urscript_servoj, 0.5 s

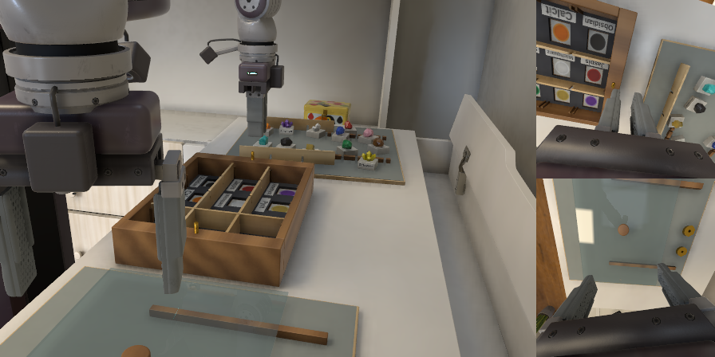R joints 46 42 27 89 0 23 28, 341 -480 172, 0 0 -100, 96 27 0, 94. L joints -16 20 70 88 4 2 15, 314 113 112, 1 0 -100, -5 100 0, 20. Torso joints 825. Base. Camera 519 -747 361, -19 91 -37, 98 22 2
servoj([0.8047, 0.7268, 0.4723, 1.5457, 0.0086, 0.3930, 0.4846]) # right
rq_move(0) # right
servoj([-0.2848, 0.3443, 1.2177, 1.5274, 0.0752, 0.0421, 0.2621]) # left
rq_move(201) # left
set_torso([0.825])
set_base([0.000, 0.000, 0.0000])

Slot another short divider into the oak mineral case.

servoj([0.8050, 0.7439, 0.4305, 1.5742, 0.0074, 0.3892, 0.4852]) # right
servoj([0.1219, 0.3310, 1.3319, 1.4222, 0.0501, 0.0484, -0.0892]) # left
set_torso([0.823])
